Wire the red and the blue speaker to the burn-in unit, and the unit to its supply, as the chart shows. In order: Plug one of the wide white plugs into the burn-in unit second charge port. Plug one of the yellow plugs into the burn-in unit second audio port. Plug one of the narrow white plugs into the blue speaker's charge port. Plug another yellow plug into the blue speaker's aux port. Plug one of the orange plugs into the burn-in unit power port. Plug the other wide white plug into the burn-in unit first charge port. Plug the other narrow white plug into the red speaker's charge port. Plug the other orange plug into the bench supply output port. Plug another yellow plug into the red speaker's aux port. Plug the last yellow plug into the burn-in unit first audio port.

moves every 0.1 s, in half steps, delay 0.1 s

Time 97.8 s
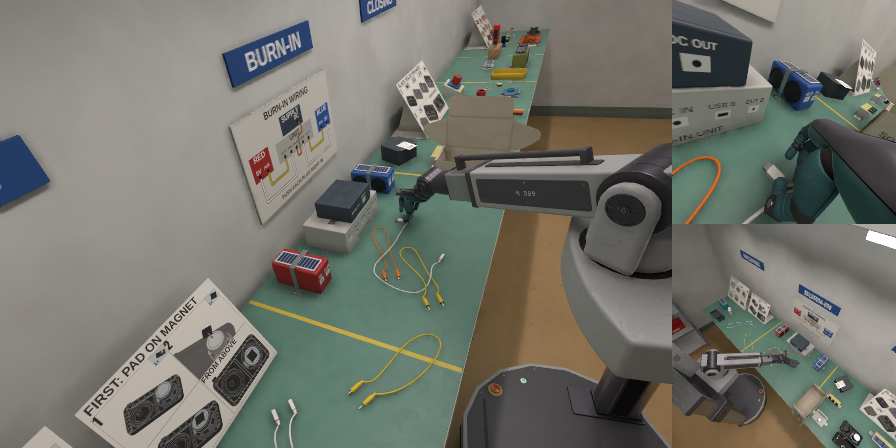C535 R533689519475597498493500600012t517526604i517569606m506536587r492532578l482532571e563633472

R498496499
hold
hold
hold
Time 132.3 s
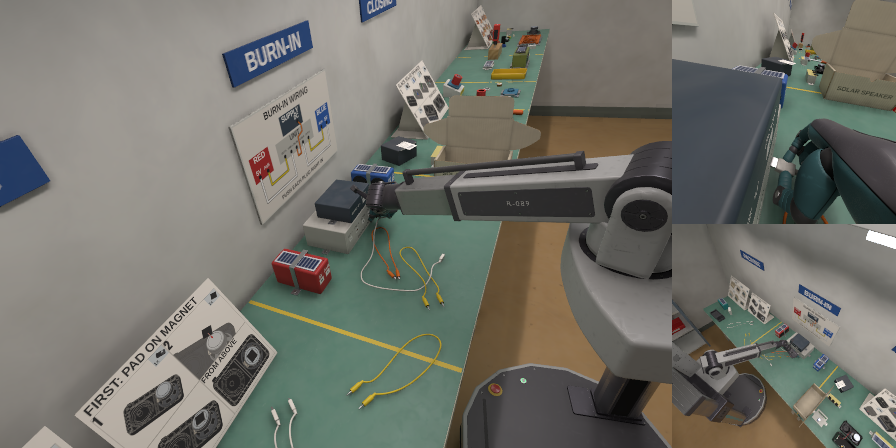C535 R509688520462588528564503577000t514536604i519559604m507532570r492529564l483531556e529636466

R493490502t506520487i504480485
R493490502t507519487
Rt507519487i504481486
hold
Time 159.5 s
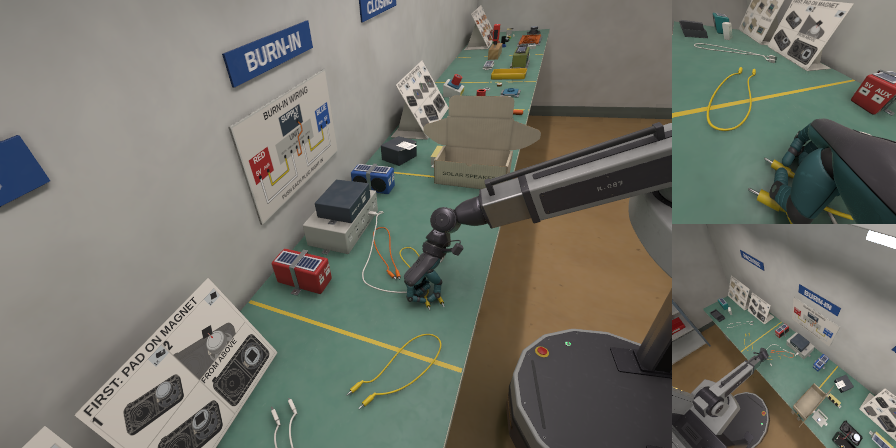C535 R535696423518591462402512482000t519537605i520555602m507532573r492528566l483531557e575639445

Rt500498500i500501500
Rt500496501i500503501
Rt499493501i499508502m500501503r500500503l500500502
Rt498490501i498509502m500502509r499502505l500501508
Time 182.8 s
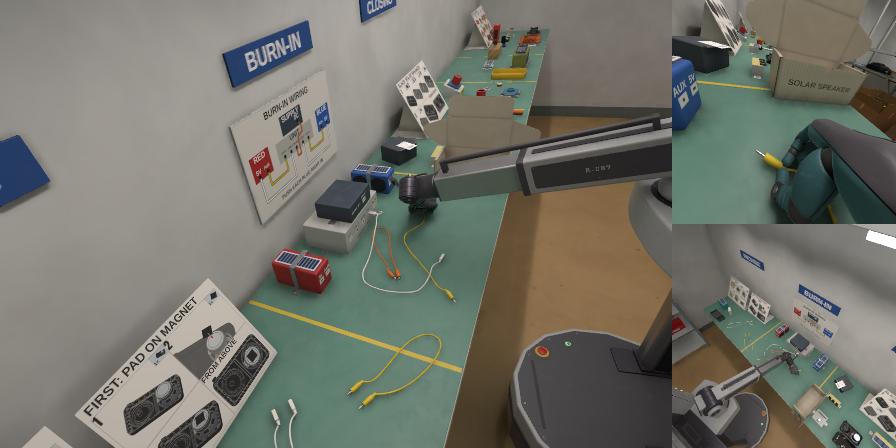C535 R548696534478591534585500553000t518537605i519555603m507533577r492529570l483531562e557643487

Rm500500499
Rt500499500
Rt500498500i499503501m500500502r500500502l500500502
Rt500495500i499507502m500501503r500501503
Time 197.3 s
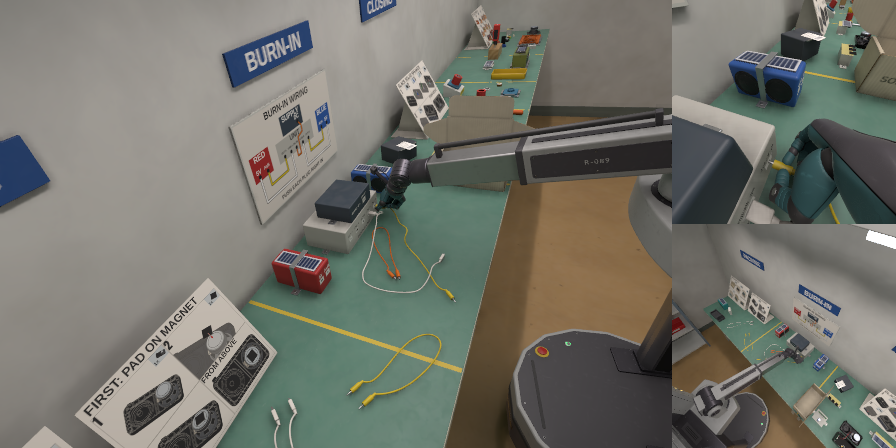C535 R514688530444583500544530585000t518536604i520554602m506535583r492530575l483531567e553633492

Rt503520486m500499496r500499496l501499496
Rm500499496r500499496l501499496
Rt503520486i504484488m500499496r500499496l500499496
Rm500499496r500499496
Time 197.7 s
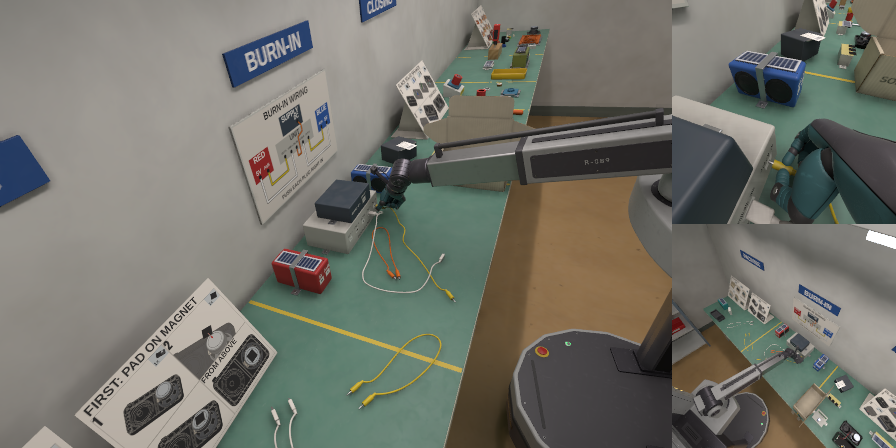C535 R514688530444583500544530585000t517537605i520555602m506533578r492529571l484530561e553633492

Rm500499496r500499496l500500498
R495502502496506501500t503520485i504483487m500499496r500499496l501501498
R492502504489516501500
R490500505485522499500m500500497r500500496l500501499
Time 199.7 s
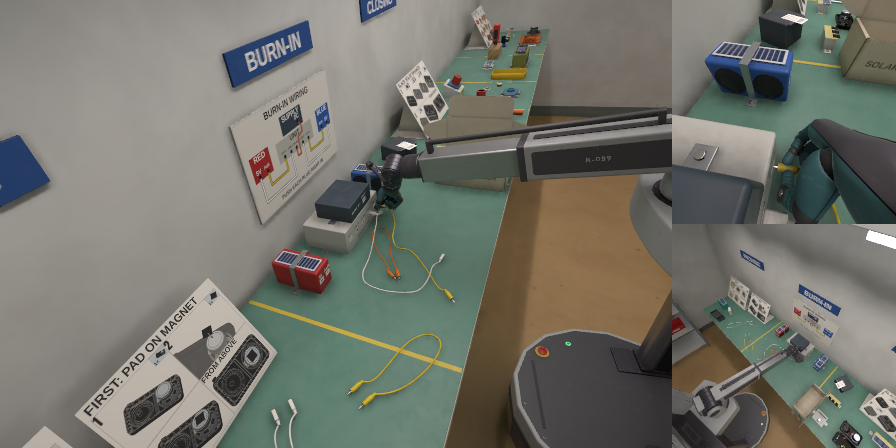C535 R513687531444583500558539572000t511539603i520555602m507533570r492528564l483531556e547631496

hold
hold
hold
hold
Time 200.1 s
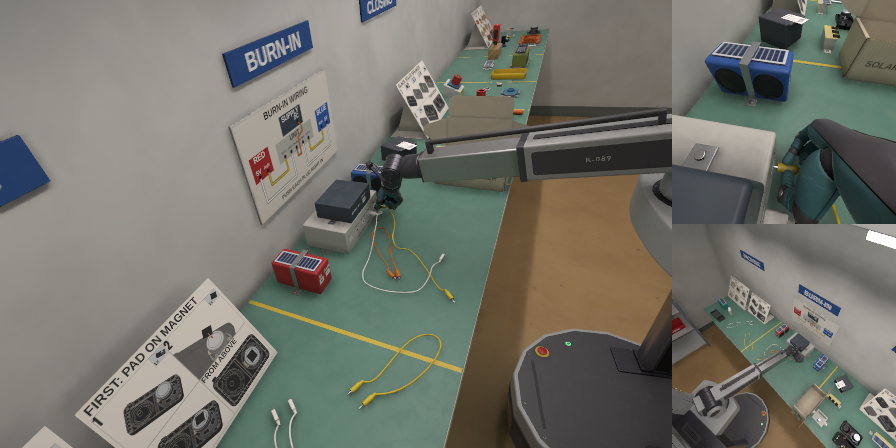C535 R513687531444583500558539572000t511539603i520555602m507533570r492528564l483531556e547631496

hold
hold
R490506503496504501500
R498506499494508500500
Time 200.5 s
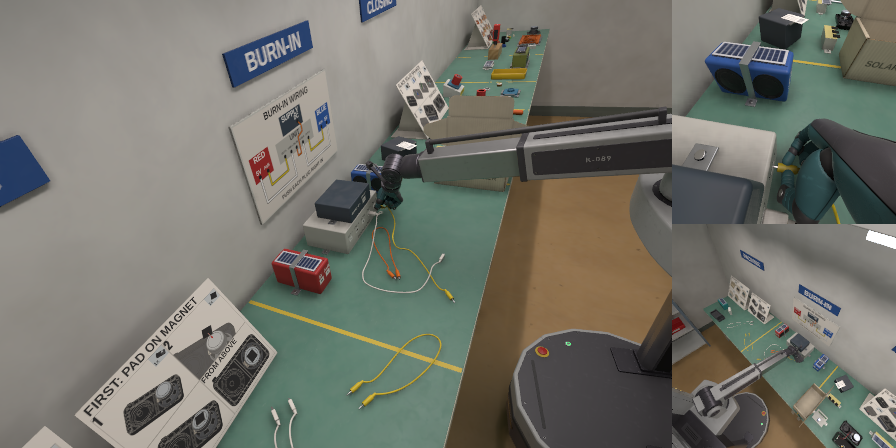C535 R513687531444583500558539572000t511539603i520555602m507533570r492528564l483531556e547631496

R497508501494506498500
R490508503
R485506506
R480508508
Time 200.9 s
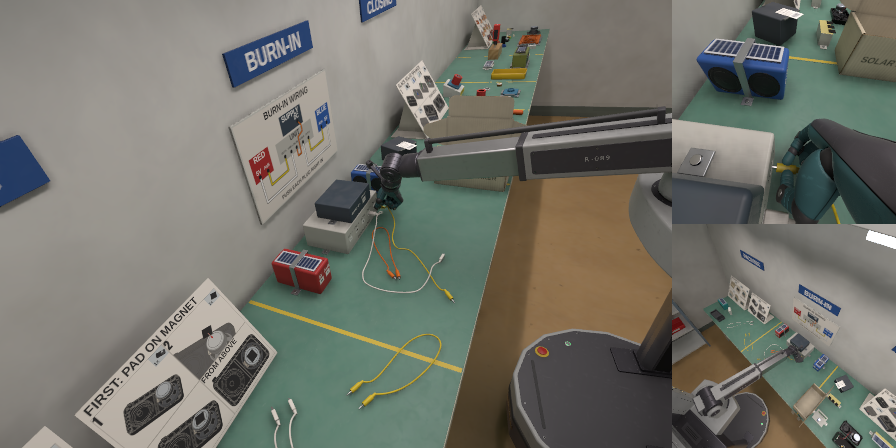C535 R513687531444583500561541568000t512539604i520555602m507533570r492528564l483531556e546630497

hold
hold
hold
hold
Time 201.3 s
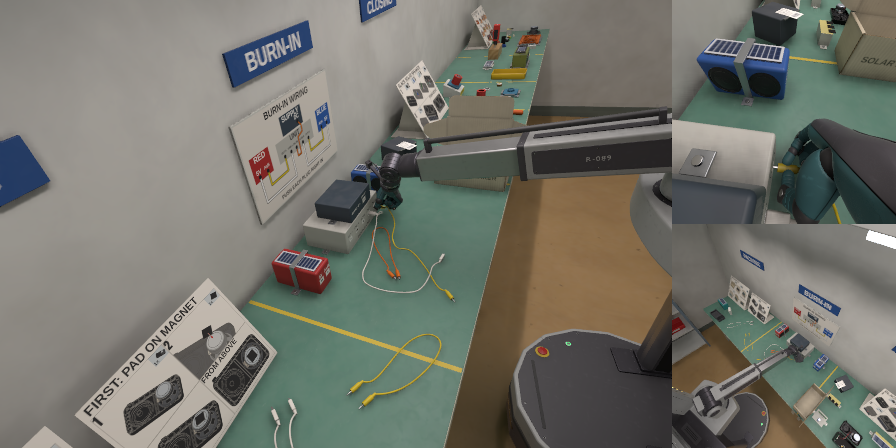C535 R513687531444583500561541568000t511539603i520555602m507533570r492528564l483531556e546630497

hold
hold
hold
hold
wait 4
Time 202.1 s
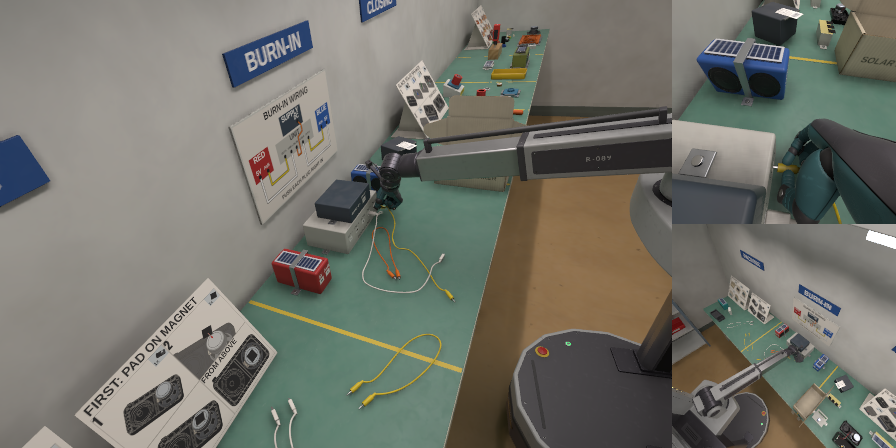C535 R513687531444583500561541568000t511539603i520555602m507533570r492528564l483531556e546630497

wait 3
R492508504
R500508500
R497508501
R492508504
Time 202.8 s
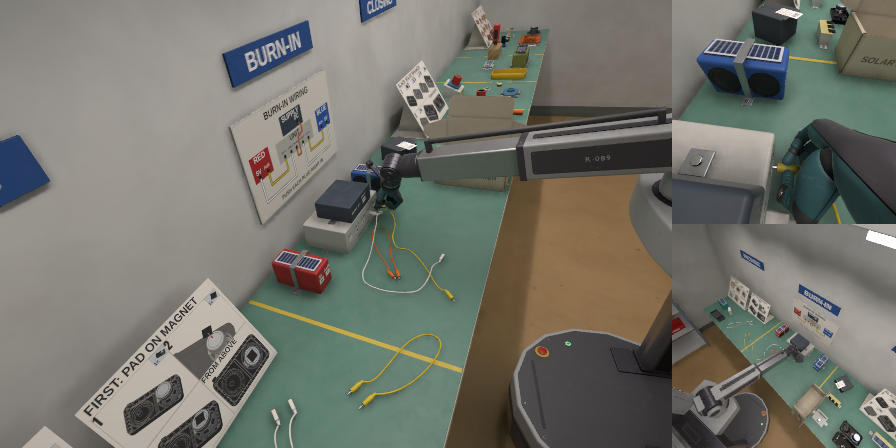C535 R513687531444583500561541568000t512539603i520555602m507533570r492528564l483531556e547630497

R485510506
R480510508
hold
hold
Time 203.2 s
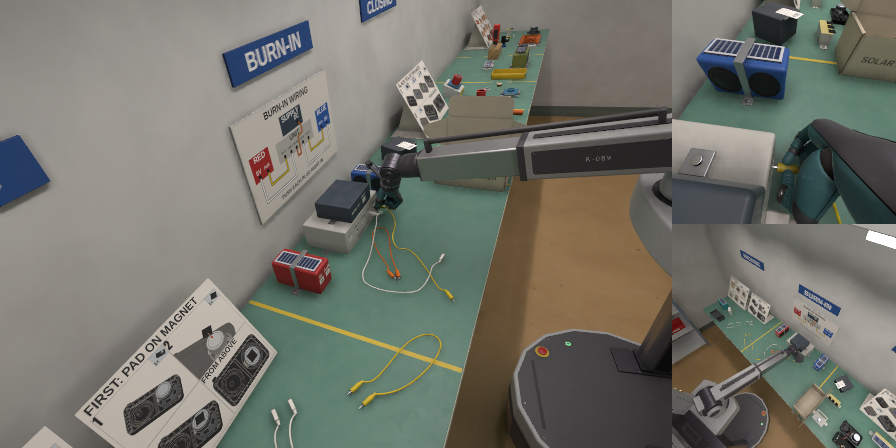C535 R513687531444583500561541568000t511539603i520555602m507533570r492528564l483531556e546630497

hold
hold
hold
hold
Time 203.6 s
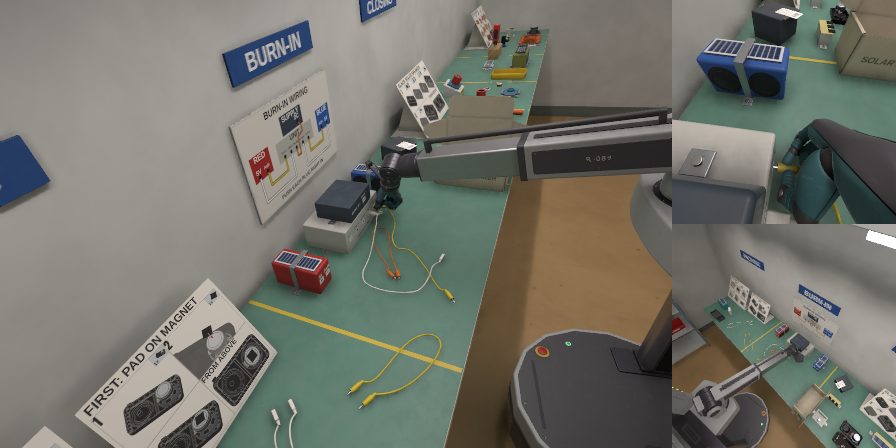C535 R513687531444583500561541568000t511539603i520555602m507533570r492528564l483531556e546630497

R492510504500498500500
R500512500
R497512501500498500500
R492512504
R485512506
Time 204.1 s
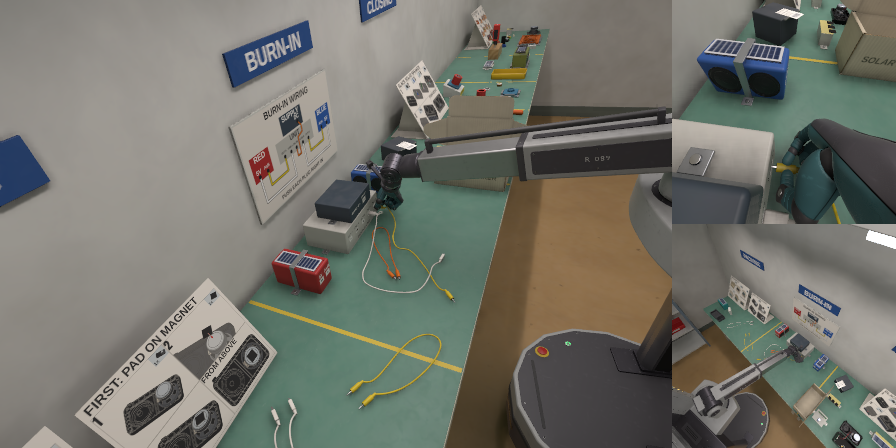C535 R513688531444583500560541569000t512539603i520555602m507533570r492528564l483531556e547630496

R480512508
hold
R482512509
hold
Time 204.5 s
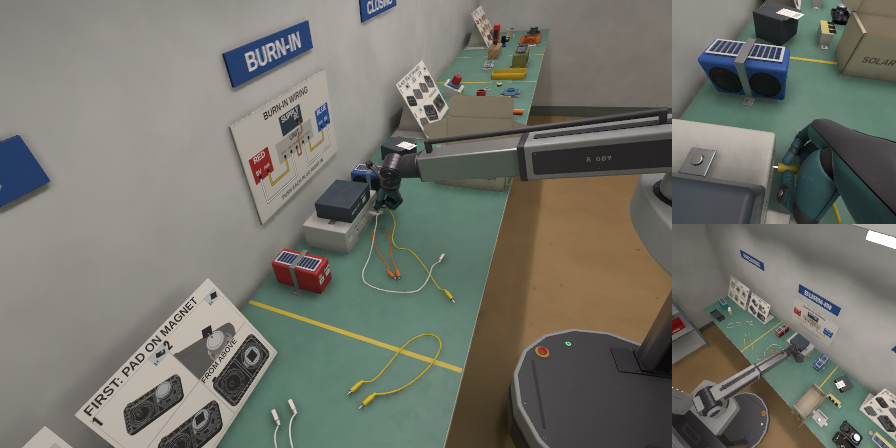C535 R513688531444583500560541569000t511539603i520555602m507533570r492528564l483531556e546631497

hold
hold
R492514504503496499500
R500516500503492499500
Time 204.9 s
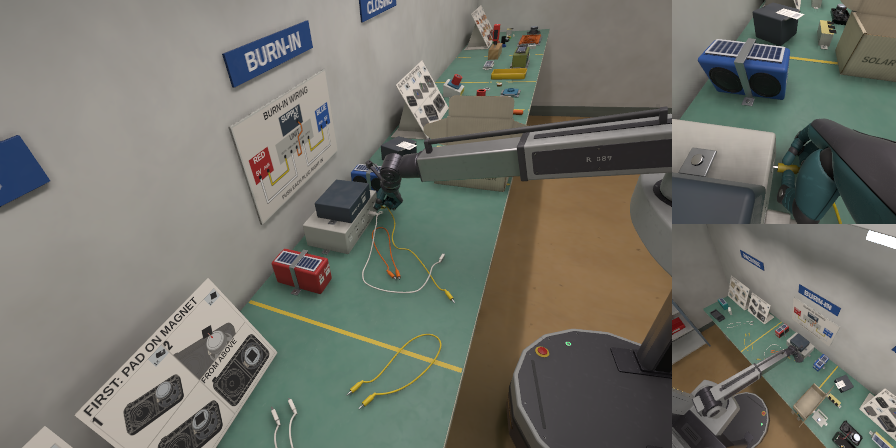C535 R513688531444583500560541569000t511539603i520555602m507533570r492528564l483531556e546631496

R497516501
R492516504500498500500
R485516507
R480516508
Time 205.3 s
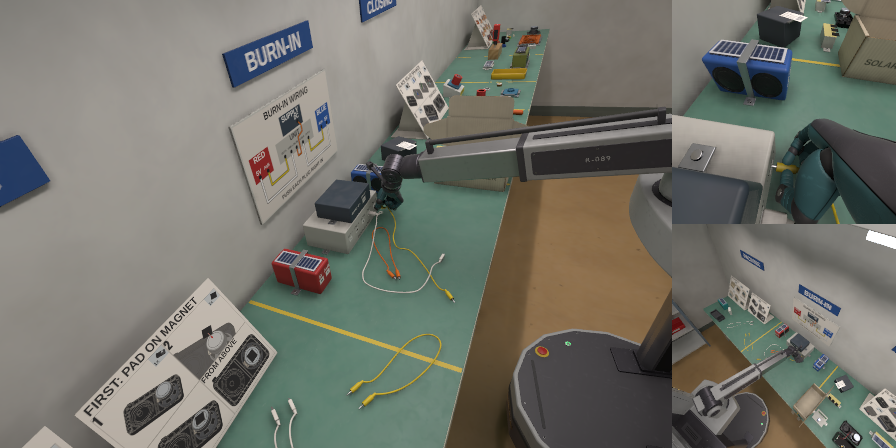C535 R513688531444583500558539571000t513538603i520555601m507533570r492528564l483531556e547631496

R482516509
R482516509
hold
hold
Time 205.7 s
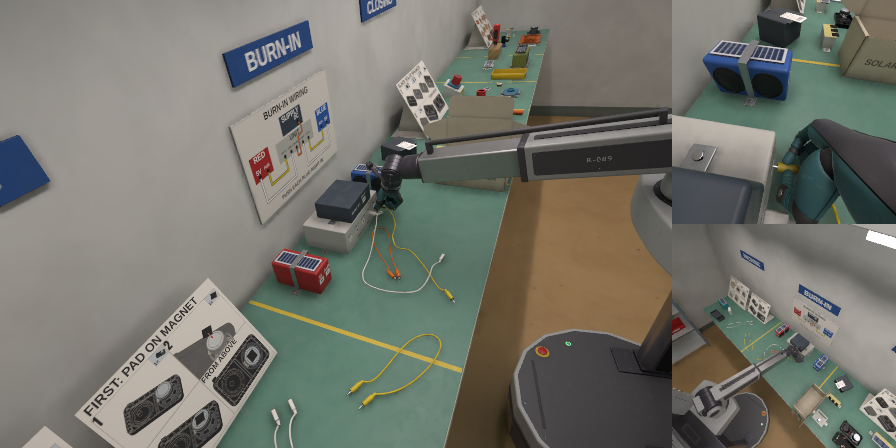C535 R513688531444583500558539571000t512539603i520555601m507533570r492528563l483531556e547631496

R490518505502494501500
R497520503504490499500
R502520501503492499500
R504520499
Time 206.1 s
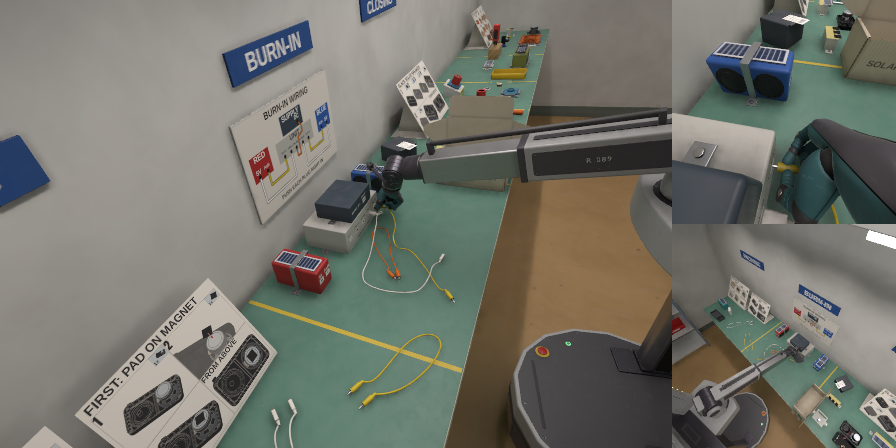C535 R513688531444583500556538574000t513538603i520555601m507533570r492528563l483531556e548632495

hold
R502518501
hold
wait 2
R503510499
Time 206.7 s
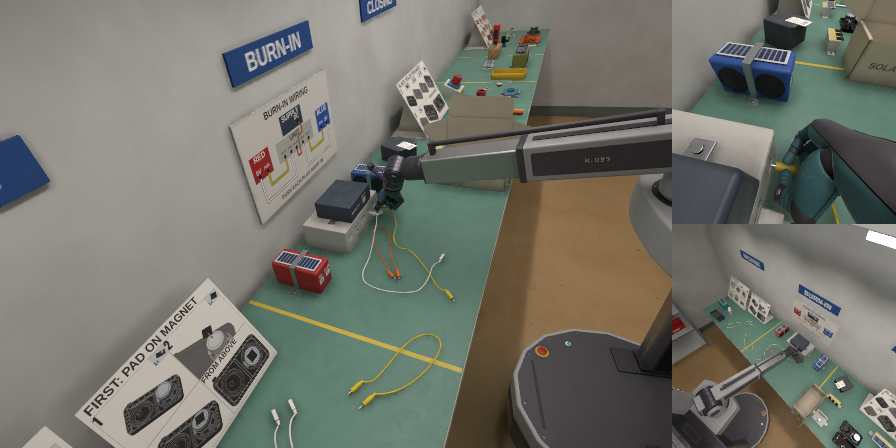C535 R514688531444583500555537575000t514538603i520554601m507533570r492528564l483531556e549631495

R503502499
R497502501
R495504502
R493504502
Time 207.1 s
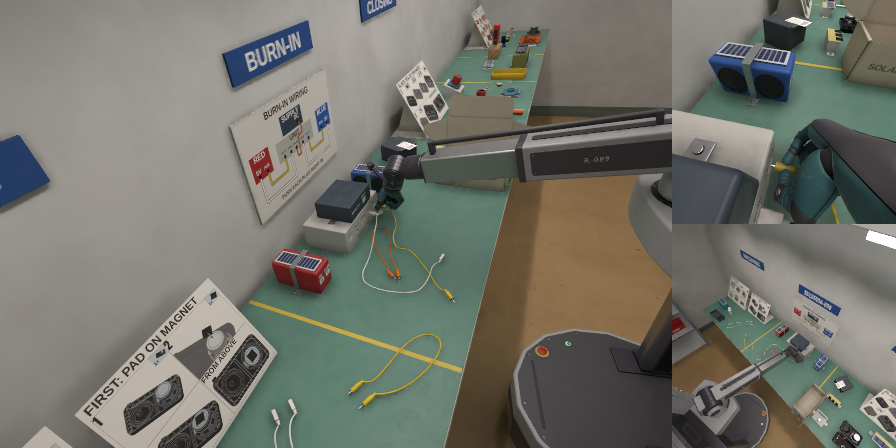C535 R514687531444583500555537575000t514538604i520555602m507533570r492528564l483531556e549631495

hold
hold
R495502502
R495498502
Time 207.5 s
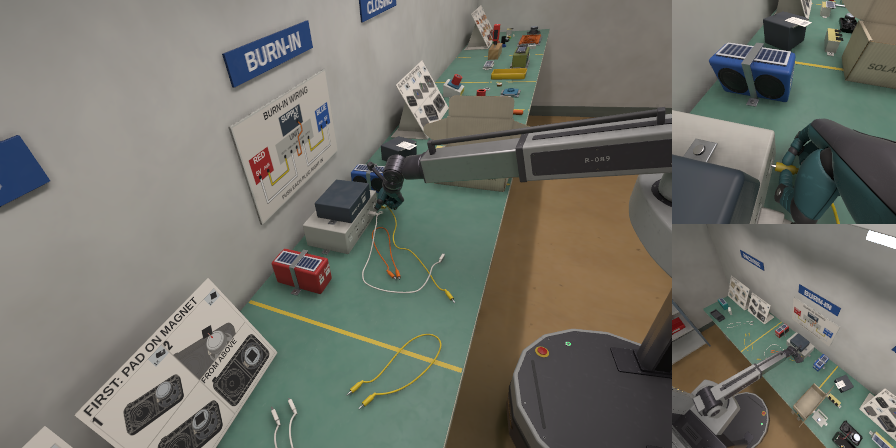C535 R513687531444583500555538574000t513538604i520555602m507533570r492528564l483531556e549631495

R492500504
R490500505
R487500506
R485502507
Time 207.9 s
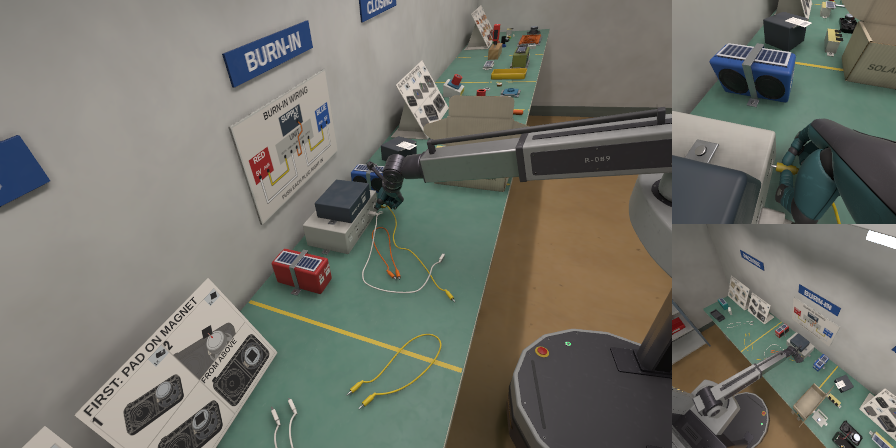C535 R513687531444583500555538574000t512538604i520555603m507533570r492528564l483531556e548630495

hold
hold
hold
hold
hold
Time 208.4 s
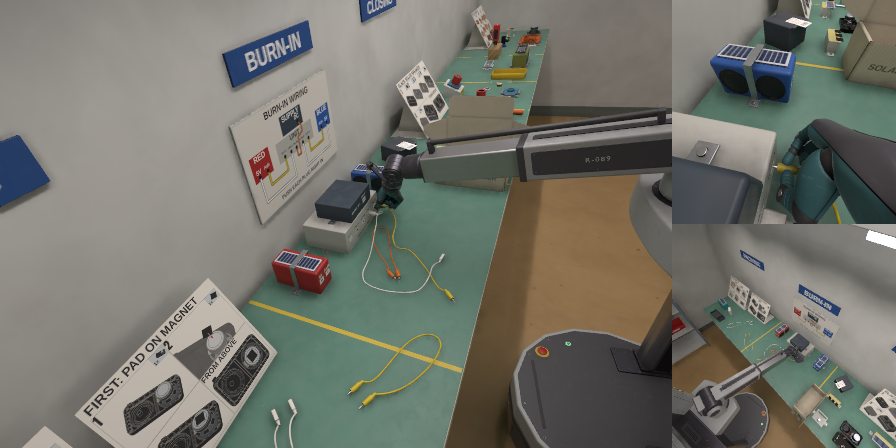C535 R513687531444583500555538574000t512538604i520555603m507533570r492528564l483531556e548631495

hold
hold
hold
hold
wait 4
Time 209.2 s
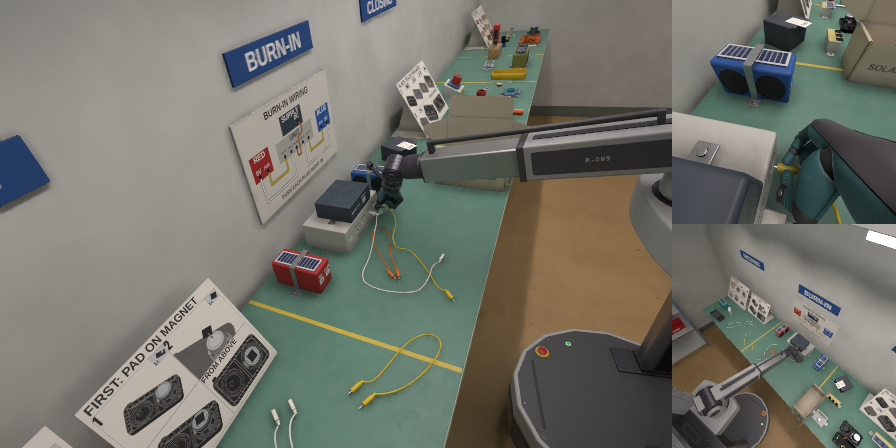C535 R513687531444583500555538574000t512538604i520555603m507533570r492528564l483531556e548631495

hold
hold
R483502507
R481502506
R480502508
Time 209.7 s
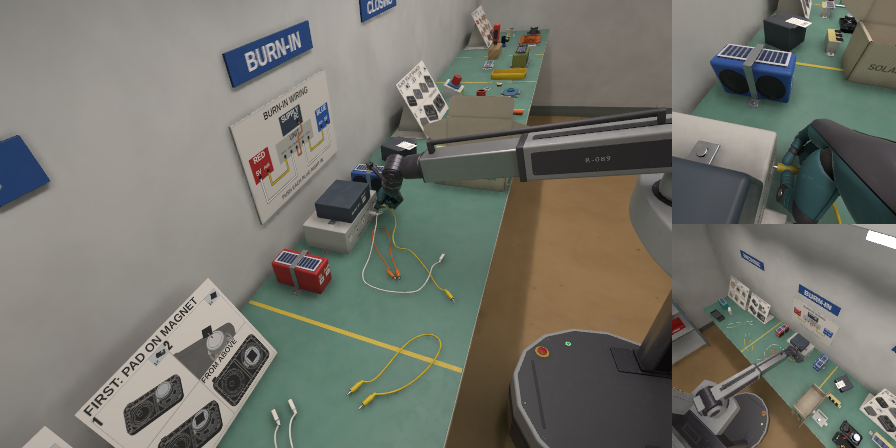C535 R513687531444583500555538574000t511539604i520555603m507533570r492528563l483531556e548631496

R480502508
hold
R481502506
hold
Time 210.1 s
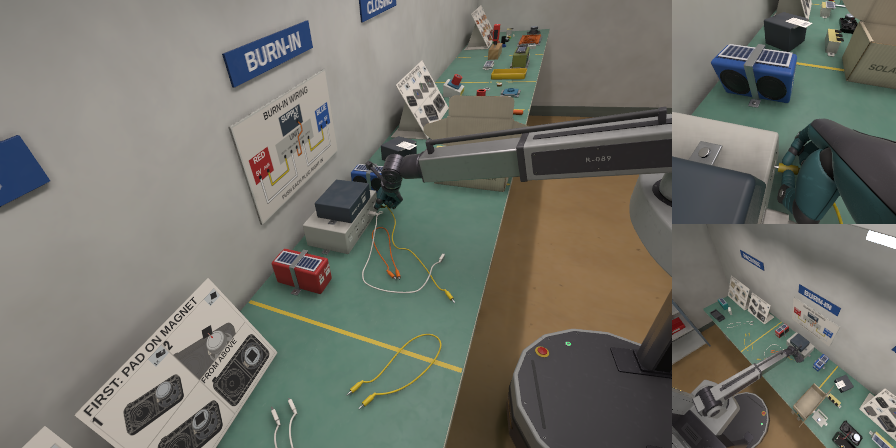C535 R512687532444583500555538574000t511539603i520555603m507533570r492528563l483531556e547631496

hold
hold
R482502504t510520485i505481484
Rt510521484i505480483
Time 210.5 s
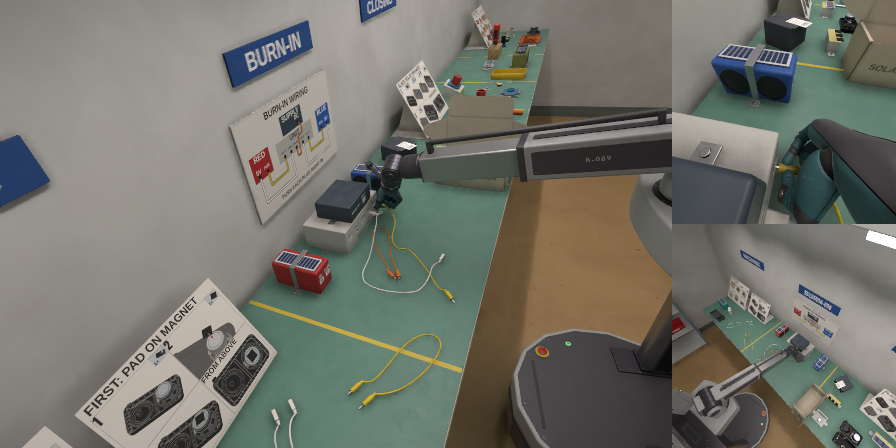C535 R512687532444583500556538574000t511539603i520555603m507533570r492528563l483531556e547631496

R477502505
R475502506t510522483
hold
Rt511521484i505479482
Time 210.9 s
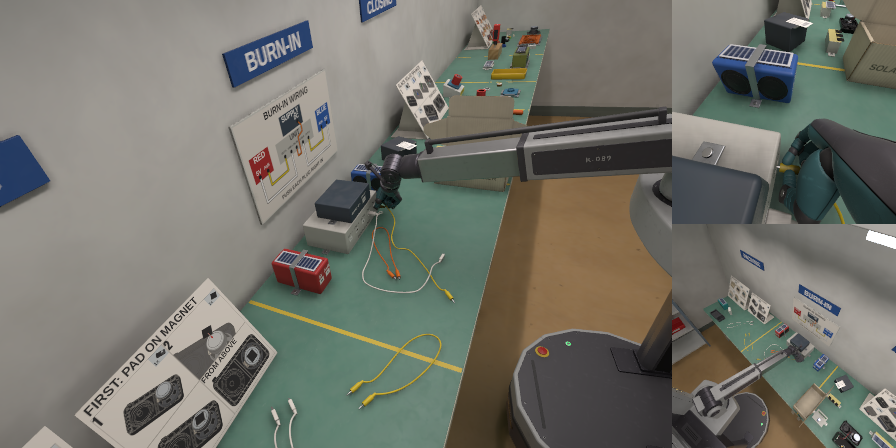C535 R512687532444583500556538574000t509540602i519556603m507533570r492528563l483531556e547631496

hold
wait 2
R478502501
R477502500
hold
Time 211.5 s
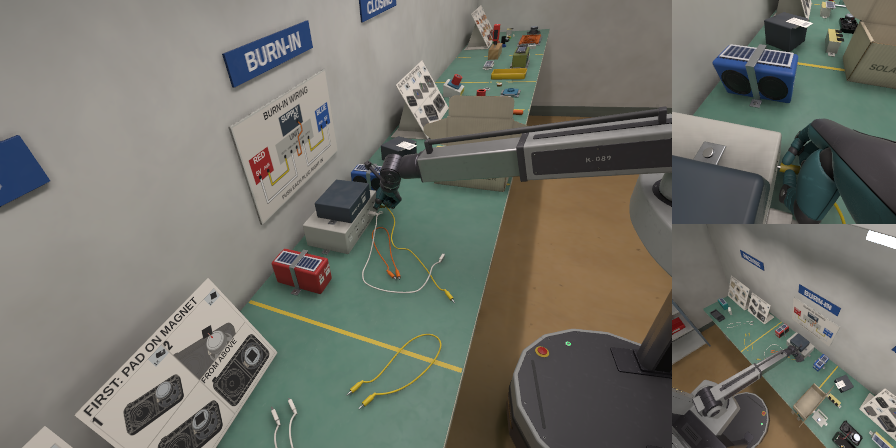C535 R512687532444583500556538574000t510540602i520556603m507533570r492528563l483531556e546631496

R476502502
hold
hold
hold
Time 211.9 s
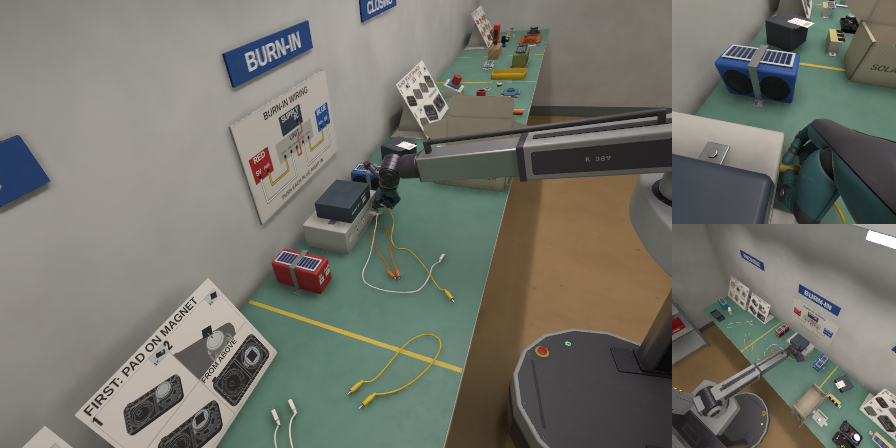C535 R511687532444583500556538574000t510540603i520556603m507533570r492528563l483531556e546630496

hold
hold
R490504499
R496502499
R503502497
